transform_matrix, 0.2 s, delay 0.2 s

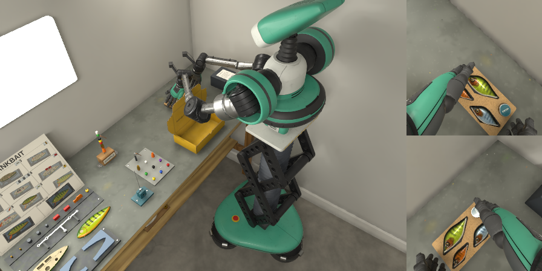R 629 -20 76, 10 69 -72, 46 -67 -58, 30, tips 56 104 74, 27 144 97, 4 153 102, -17 145 97, -40 123 85. L 623 22 75, 28 -63 -72, -26 -77 58, 30, tips 56 -104 75, 27 -144 97, 4 -154 102, -17 -142 101, -39 -121 88. Base. Camera -496 921 1230, 50 -47 -73, -71 -70 -4
right matrix: 0.880 0.465 0.097 0.629 0.276 -0.667 0.692 -0.020 0.386 -0.582 -0.715 0.076; gripper: 0.030; thumb: 0.056 0.104 0.074; index: 0.027 0.144 0.097; middle: 0.004 0.153 0.102; ring: -0.017 0.145 0.097; little: -0.040 0.123 0.085
left matrix: 0.922 -0.263 0.285 0.623 -0.026 -0.774 -0.633 0.022 0.387 0.576 -0.720 0.075; gripper: 0.030; thumb: 0.056 -0.104 0.075; index: 0.027 -0.144 0.097; middle: 0.004 -0.154 0.102; ring: -0.017 -0.142 0.101; little: -0.039 -0.121 0.088
base: 0.000 0.000 0.000

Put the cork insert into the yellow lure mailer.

right matrix: 0.880 0.464 0.099 0.629 0.275 -0.669 0.690 -0.017 0.387 -0.580 -0.717 0.067; thumb: 0.056 0.103 0.075; ring: -0.018 0.145 0.097; little: -0.040 0.123 0.086
left matrix: 0.921 -0.263 0.286 0.623 -0.025 -0.775 -0.632 0.022 0.388 0.575 -0.720 0.065; thumb: 0.055 -0.104 0.075; index: 0.027 -0.144 0.096; middle: 0.004 -0.153 0.102; ring: -0.018 -0.145 0.098; little: -0.040 -0.122 0.085
